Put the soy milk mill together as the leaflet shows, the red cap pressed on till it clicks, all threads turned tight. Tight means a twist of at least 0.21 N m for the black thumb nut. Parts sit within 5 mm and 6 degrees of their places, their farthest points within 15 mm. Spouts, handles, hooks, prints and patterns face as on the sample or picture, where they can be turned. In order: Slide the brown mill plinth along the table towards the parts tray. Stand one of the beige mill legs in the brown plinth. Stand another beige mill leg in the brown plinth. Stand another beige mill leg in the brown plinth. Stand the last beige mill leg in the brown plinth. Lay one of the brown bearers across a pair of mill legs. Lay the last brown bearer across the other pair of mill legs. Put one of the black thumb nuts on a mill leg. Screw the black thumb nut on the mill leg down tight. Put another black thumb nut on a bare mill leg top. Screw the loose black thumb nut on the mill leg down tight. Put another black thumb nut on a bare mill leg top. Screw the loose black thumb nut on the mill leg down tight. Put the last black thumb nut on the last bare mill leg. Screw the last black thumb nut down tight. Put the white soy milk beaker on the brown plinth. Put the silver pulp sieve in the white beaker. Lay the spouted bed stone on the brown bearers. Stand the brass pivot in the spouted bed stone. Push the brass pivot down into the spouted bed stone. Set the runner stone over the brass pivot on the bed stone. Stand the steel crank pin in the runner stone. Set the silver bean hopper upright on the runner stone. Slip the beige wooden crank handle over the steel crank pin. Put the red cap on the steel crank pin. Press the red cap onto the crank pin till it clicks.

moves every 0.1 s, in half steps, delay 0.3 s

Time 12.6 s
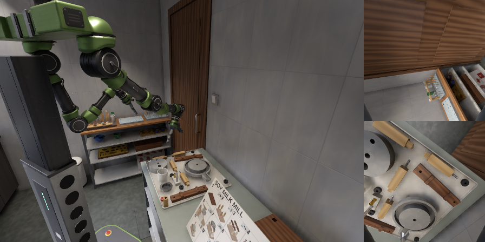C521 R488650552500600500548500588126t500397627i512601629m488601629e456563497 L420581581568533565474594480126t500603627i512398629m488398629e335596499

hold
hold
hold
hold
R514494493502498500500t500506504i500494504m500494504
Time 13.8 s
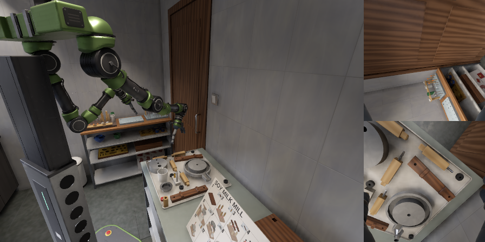C521 R499647549501600506544494590126t500410637i512587638m488587638e460565492 L420581581568533565474594480126t500603627i512398629m488398629e335596499

R616462435509478487500t500512503i500488503m500488503
R614464427507478488500t500512501i500490501m500490501
R610464422505478490500t500511500i500487500m500487500
R605466416501480490500t500510500i500489500m500489500
R601466412499480490500t500510500i500489500m500489500
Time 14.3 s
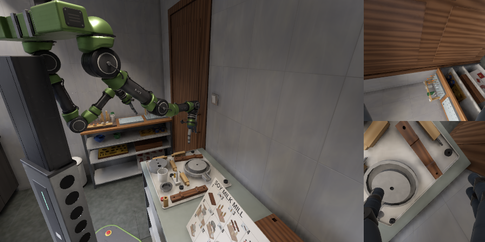C521 R526640538506599516529483594123t500430646i512570647m488570647e468567483 L421581581568533565474594480126t500603627i512398629m488398629e335596499

R597468406497480488500t500511500i500488500m500488500
R592468401495478488500t500510500i500488500m500488500
R586470395493478490500t500510500i500489500m500489500
R582470391492480492500t500510500i500488500m500488500
R576472387490480493500t500510500i500488500m500488500
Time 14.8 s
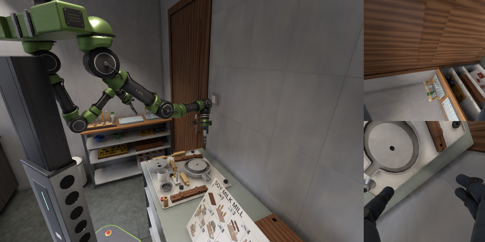C521 R549633520510598518512480597089t500446646i512552647m488552647e476567474 L421581581568533565474594480126t500603627i512398629m488398629e335596499

R571474384488480493500t500511500i500488500m500488500
R565476380486480493500t500511500i500488500m500488500
R559476376486482495500t500512500i500488500m500488500
R555476375484482495500t500513500i500488500m500488500
R549478373482482497500t500508500i500494500m500494500
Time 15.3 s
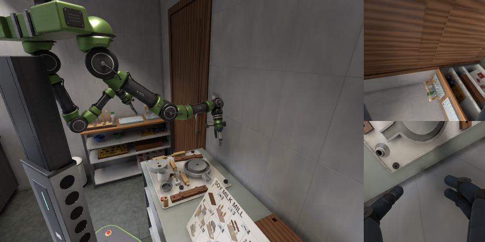C521 R568627493513598513494488599054t500463646i512534647m488534647e482566465 L421581581568533565474594480126t500603627i512398629m488398629e335596499

R545478371480484497500t500507500i500495500m500495500
R539480370480484499500t500505498i500496499m500496499
R534480366478486499500t500513495i500490497m500490497
R528480364478486501500t500501500i500499500m500499500
R524480364476486503500t500498501
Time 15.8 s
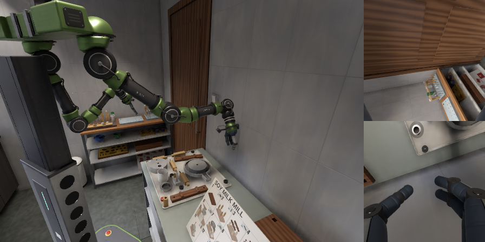C521 R579623469514599503483499598031t500475646i512523647m488523647e486566455 L421581581568533565474594480126t500603627i512398629m488398629e335596500

R518478365476488505500
R514478365474488505500
R508478363474490505500
R502478364474490507500
R496478362475490509500
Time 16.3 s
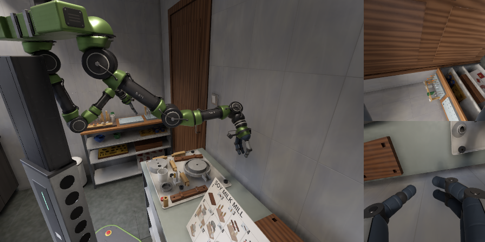C521 R585619437511598486471516594027t500477645i512521647m488521647e488566446 L421581581568533565474594480126t500603627i512398629m488398629e335596500

R494476364475490509500
R489476374475492509500
R488478389477494509500
R487482415482496509500
R491486440486498507500
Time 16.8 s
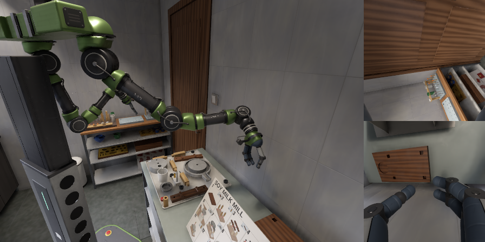C521 R586615410507595471464530588027t500477645i512521647m488521647e489567436 L421581581568533565474594480126t500603627i512398629m488398629e335596500

R492490466
hold
hold
hold
hold
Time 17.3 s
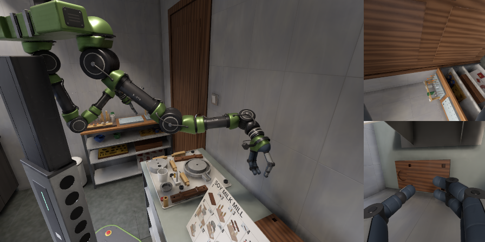C521 R584612394502592461460537584027t500477645i512521647m488521647e489567433 L421581581568533565474594480126t500603627i512398629m488398629e336596500

hold
hold
R494496498
hold
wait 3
R496500500 L496502498
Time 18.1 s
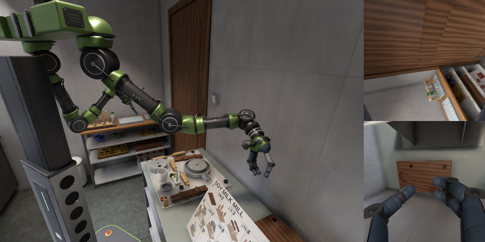C521 R584612394502592460460537584027t500477645i512521647m488521647e488568432 L421581581568533565474594480126t500603627i512398629m488398629e336596500

R496508500e502510500 L496510498e502510502
R496518500e502520500 L496520498e502522502
R496530498e502534500 L498532500e504534504
R496538498e502540500 L498540500e504542504
R498548498e502546500 L498550500e502548500
R498558500e502550500 L496558498e498552498
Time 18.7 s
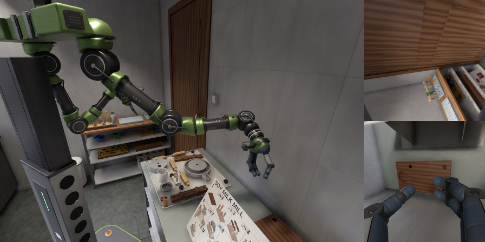C521 R583615394502592460460537584027t500477645i512521647m488521647e488571433 L420584581568533565474594480126t500603627i512398629m488398629e335599500

R496564500e502552500 L496564498e496554496
R496558500e502552500 L496560498e498554498
R496554498e502552500 L496556498e500554500
R498550498e502552500 L496552500e502554502
R498552498e502552500 L496552500e502554502
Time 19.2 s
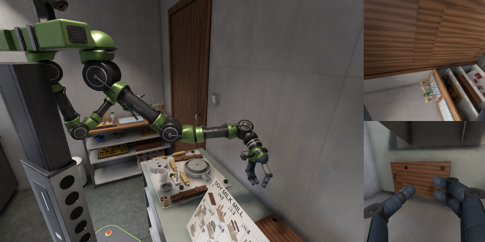C521 R583628394502592460460537584027t500477645i512521647m488521647e488582433 L421597581568533565474594480126t500603627i512398629m488398629e335611499

R498552500e502552500 L498552500e502554502
R496550500e502552500 L498550498e502552502
R496550500e502550500 L498552498e502552500
R496548498e502550500 L496550498e502552502
R496550498e502550500 L496554498e500552500
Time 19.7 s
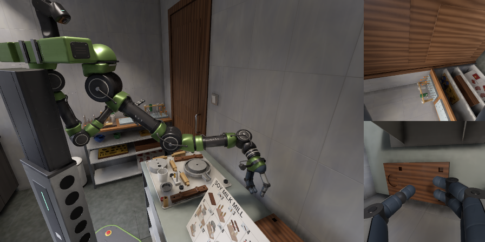C521 R584639394502592460460537584027t500477645i512521647m488521647e488593433 L421608581568533565474594480126t500603627i512398629m488398629e335622499

R498550498e502550500 L496552500e502552502
R498548500e502550500 L498550500e502552502
R498550500e502550500 L498550500e502552502
R496548500e502550500 L498548498e502552502
R496550498e502550500 L496552498e502552500
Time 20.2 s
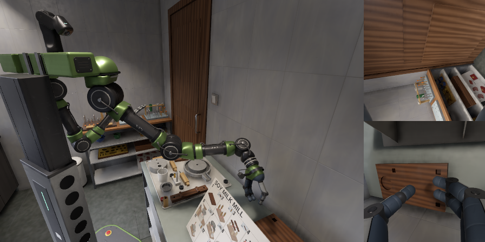C521 R583651394502592460460537584027t500477645i512521647m488521647e488605432 L420620581568533565474594480126t500603627i512398629m488398629e335634499

R496548498e502550500 L496548498e502552502
R498548498e502550500 L496550500e502552502
R498548500e502550500 L498550500e502552502
R498550500e502550500 L498554500e502552500
R496550500e502550500 L498552498e502552502
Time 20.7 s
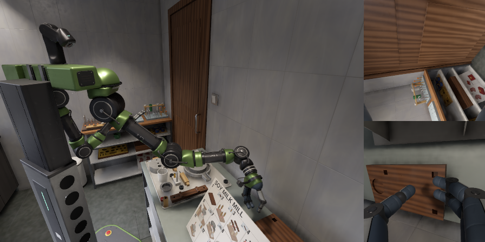C521 R583662394502592460460537584027t500477645i512521647m488521647e488616432 L420631581568533565474594480126t500603627i512398629m488398629e335645499

R496550498e502550500 L496550498e502552502
R496550498e502550500 L496550498e502552502
R498550498e502550500 L496550500e502552502
R498550500e502550500 L498552500e502552502
R498546500e502550500 L498548500e502552502
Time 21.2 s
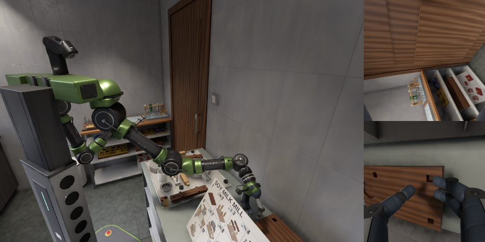C521 R583673394502592460460537584027t500477645i512521647m488521647e488627432 L420642581568533565474594480126t500603627i512398629m488398629e335656499

R498540500e502550500 L498542498e506550504
R498530500e502546500 L496532498e506544506
R496520498e502532500 L496522498e506532506
R496510498
hold
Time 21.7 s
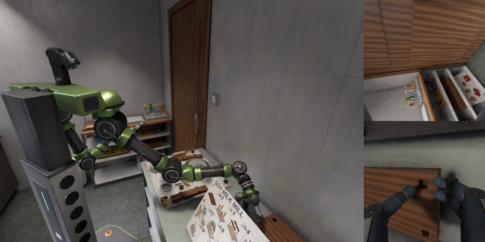C521 R584683394502592460460537584027t500477645i512521647m488521647e488638433 L420652581568533565474594480126t500603627i512398629m488398629e335667499

hold
hold
hold
R500512504
R500524506
R500532506
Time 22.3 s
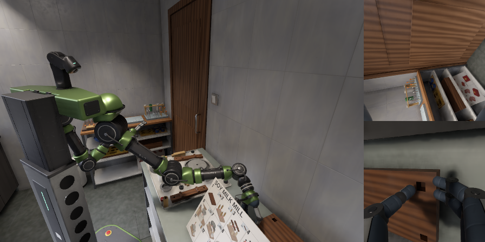C521 R583684394502592460460537584027t500477645i512521647m488521647e488640432 L420654581568533565474594480126t500603627i512398629m488398629e336669500

R498530504
R498526502
R498522500t500504500i500496500m500496500
R498514498t500505500i500495500m500495500
R500506496i500495500m500495500
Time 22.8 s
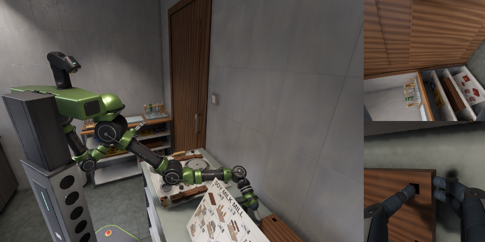C521 R584691395502592460460537584027t500477645i512521647m488521647e489640433 L420654581568533565474594480126t500603627i512398629m488398629e336669500

Rt500501500i500499500m500499500
R498498496t500513495i500490496m500490496
Rt500526487i500479491m500479491
Rt500534479i500471486m500471486
Rt500528484i500476489m500476489
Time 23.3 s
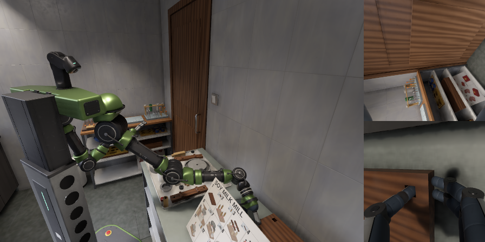C521 R584692395502592460460537584020t500481645i512519647m488519647e489639433 L420654581568533565474594480126t500603627i512398629m488398629e336669500

Rt500526487i500478491m500478491
Rt500522489i500481492m500481492
R496496500
R492496508t500524488i500479492m500479492
R487496521t500527485i500476490m500476490
R478496539t500524488i500480492m500480492
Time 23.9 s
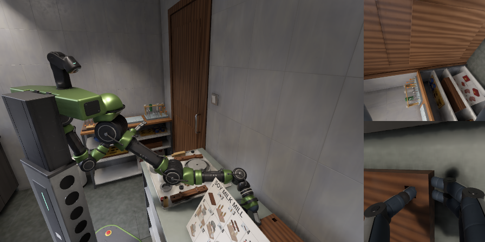C521 R584693395502592461460536584017t500483644i512517646m488517646e489639433 L420654581568533565474594480126t500603627i512398629m488398629e336669500

R469496558t500529485i500479491m500479491
R462494572t500533481i500478489m500478489
R459496579t500535479i500477489m500478489
R459496581
R459496581t500535480m500479491 L498500500
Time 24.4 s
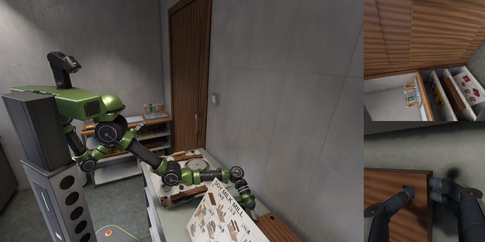C521 R580693402502592461460537584017t500480645i512515645m488514645e485643436 L421654580568533565473594480126t500603627i512398629m488398629e336669500

R459496581m500480491
R461496582
R462496576
R466496570
R471496556t500536479m500482492
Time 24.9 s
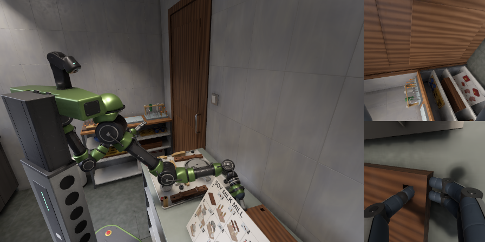C521 R573693417502592461461536585017t500480645i512515645m488512644e479649442 L421654580568533565473594480126t500603627i512398629m488398629e336669500

R478496543
R486496527498496500500
hold
hold
hold
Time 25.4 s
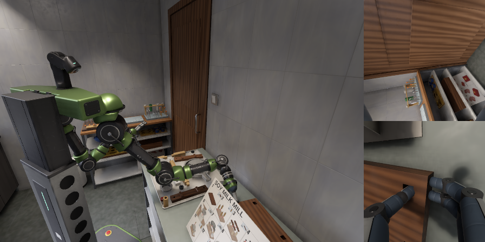C521 R568692427502592462461536585017t500479645i512515645m488512644e475651446 L421654581568533565474594480126t500603627i512398629m488398629e336669500

hold
R496496498t500528486i500481493m500486495
R496496492t500510496i500493498m500495498
Rt500499500i500501500m500501500
Rt500498500i500502500m500502500
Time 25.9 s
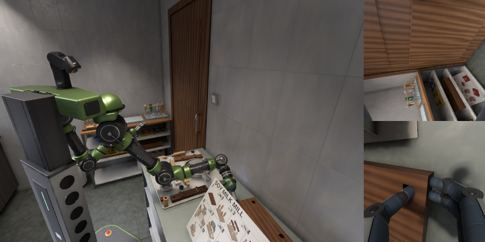C521 R568692428502592462461536585017t500480645i512516645m488512644e475651446 L420654581568533565474594480126t500603627i512398629m488398629e336669500

R498494496t500497500i500502500m500502500
R498490498
R498482498
R498474500t500499500
R496468500i500499499
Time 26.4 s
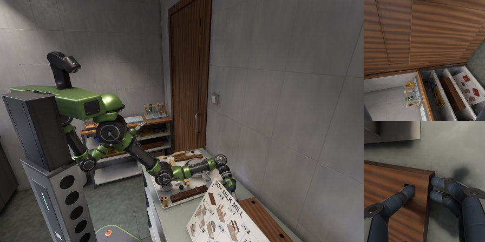C521 R567692427502592461460537584024t500477645i512520646m488516645e474652446 L420654581568533565474594480126t500603627i512398629m488398629e336669500

R496466500t500501500m500499499
R498468498t500502500
R498476498t500501500i500501500m500502500
R498484498i500502501m500505502
Ri500503501m500505502
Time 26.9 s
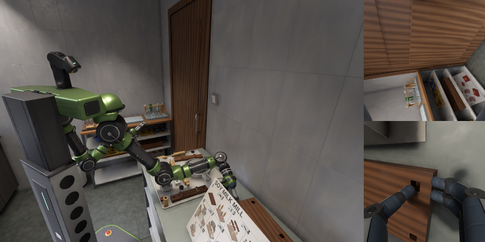C521 R567685427502592461459537584022t500477645i512518645m488515644e475652446 L420654581568533565474594480126t500603627i512398629m488398629e336669500

Rm500504501
Ri500502501m500503501
hold
R498496500
R498484500
R502468500
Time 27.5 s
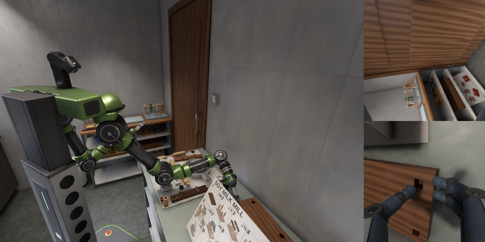C521 R567684427502592461460537584027t500477645i512522646m488521646e475651446 L420654581568533565474594480126t500603627i512398629m488398629e336669500

R512444503502502496500
R528428506505504490500
R553422513509506483500
R575424518511508477500
R596436525514510473500
R604450526516512469500
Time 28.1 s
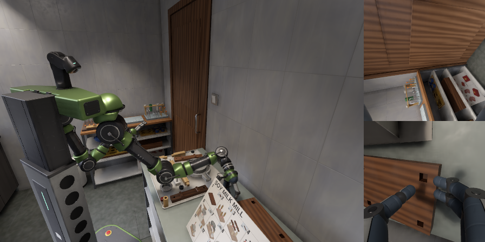C521 R572674428506593463463537585027t500477645i512522647m488522647e479648447 L420654581568533565474594480126t500603627i512398629m488398629e336669500

R600466524516512469500
R587480521514510473500
R563492516511508479500
R543498512507504486500
R520502505504502492500
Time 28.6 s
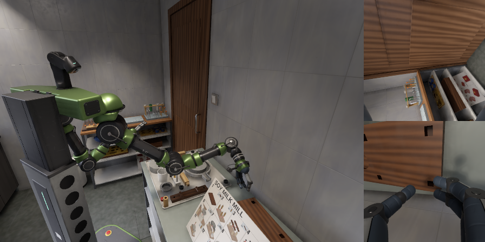C521 R592664433521593471476534591027t500477645i512522647m488522647e493632449 L421654581568533565474594480126t500603627i512398629m488398629e336669500

hold
hold
hold
hold
R496506500e502506502 L498508498e502508502
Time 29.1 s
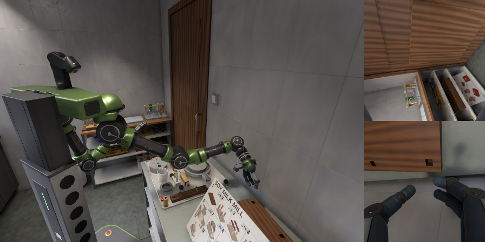C521 R599664435527593474481532593027t500477645i512522647m488522647e496628449 L420654581568533565474594480126t500603627i512398629m488398629e335669500

R496522500e502522502 L498524498e502524502
R496542500e502540502 L498544498e500542500
R498556500e502550500 L498558500e498552498
R498560500e502552500 L498562500e498554498
R498556498e502550500 L496556500e500554500
R498552498e502550500 L496554500e500552500
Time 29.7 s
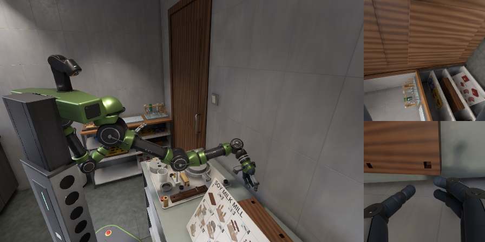C521 R599671436527593474481532593027t500477645i512522647m488522647e496634449 L421660580568533565474594480126t500603627i512398629m488398629e335675499

R498548498e502550500 L496550498e502552502
R498540500e502550502 L498542498e506552506
R498524500e502536502 L498526498e508538508
hold
L498500500
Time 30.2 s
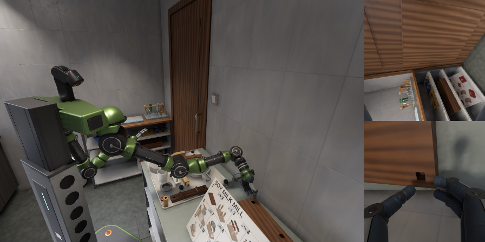C521 R599683435527593474481532593027t500477645i512522647m488522647e496645449 L420672580568533565474594480126t500603627i512398629m488398629e335686499

hold
R496498498
hold
hold
R496510500
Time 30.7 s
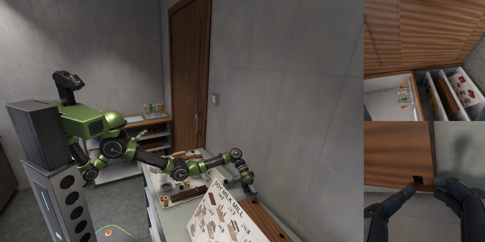C521 R600684436527593474481532593027t500477645i512522647m488522647e496647449 L420674581568533565474594480126t500603627i512398629m488398629e336689500

R494524500
R494534500
R496532500
R498528500
R498524500t500502500i500498500m500498500
R498516498t500504500i500495500m500495500
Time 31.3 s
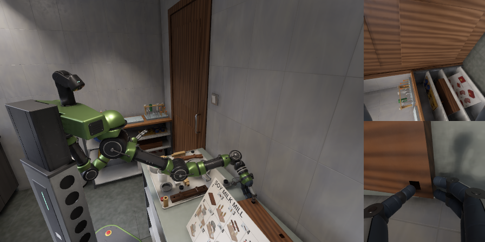C521 R599689436527593474481532593027t500477645i512522647m488522647e496648449 L421674581568533565474594480126t500603627i512398629m488398629e336689500

Rt500504500
R496500496t500504500i500495500m500495500
Rt500499500i500495500m500499500
Rt500510496i500492497m500492497
Rt500524489i500482492m500481492
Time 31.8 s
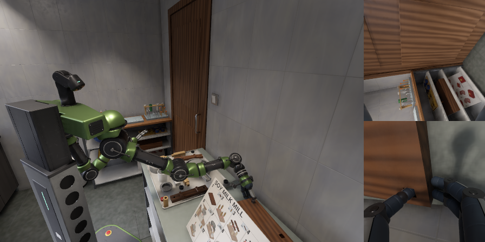C521 R600692436527593474481532593021t500480646i512518647m488518647e496648449 L420674581568533565474594480126t500603627i512398629m488398629e336689500

R496498496t500535479i500473486m500472486
hold
hold
R490496509t500533481i500474487
R483496519498498498500
R474496540498494498500
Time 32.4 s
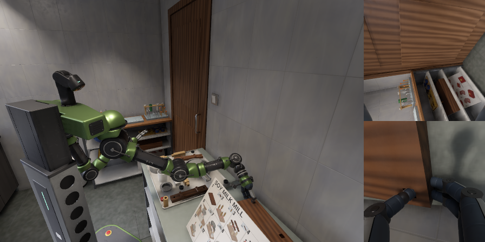C521 R600693436527593475481531593016t500483644i512516646m488516645e496649449 L421674581568533565474594480126t500603627i512398629m488398629e336689500

R467496556498492500500
R460494572500490500500
R459494581500490500500i500477489m500476489
R461494578500488498500
R464494570500490498500i500479491
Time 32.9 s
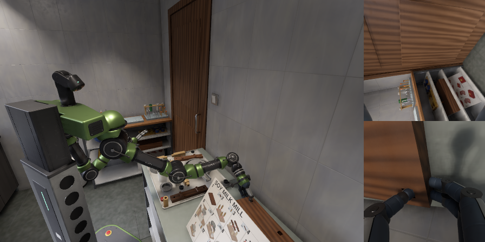C521 R595693442528593475477532592016t500481645i512513644m488514645e492654451 L421673580568533565473594481126t500603627i512398629m488398629e336689500

R469496556500492498500
R476496541
R486496529
hold
hold
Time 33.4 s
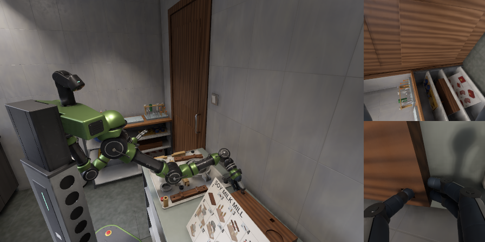C521 R589693455530593478470531590016t500480645i512512644m488514645e486659456 L421674580568533565474594480126t500603627i512398629m488398629e336689500

hold
hold
R496496500t500528486i500485494m500482493
R496496496t500510496i500495498m500494498
R496496494t500499500i500501500m500501500
